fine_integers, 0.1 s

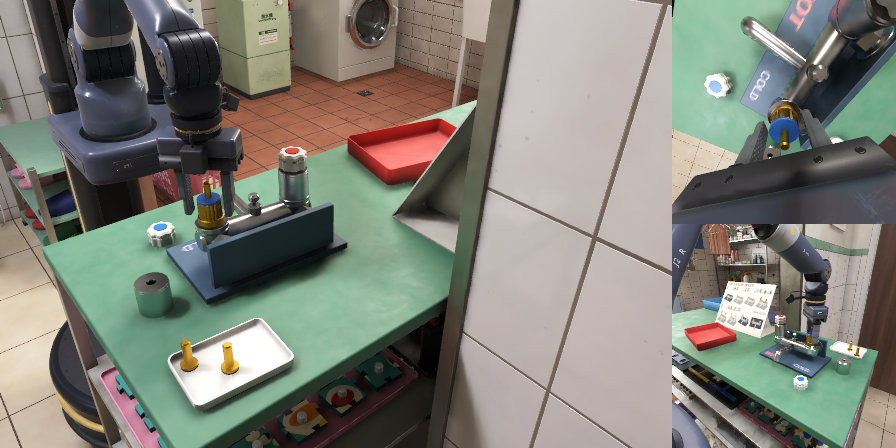R 588 -47 117, 0 1 -100, 69 73 0, 51. Base. Camera 1280 -358 552, -66 53 -54, 63 78 1
58788,-4695,11722,-11551,-29144,-70,5072,0,0,0

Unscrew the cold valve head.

58787,-4710,11579,-11546,-29179,-92,5072,-1,-5,-1
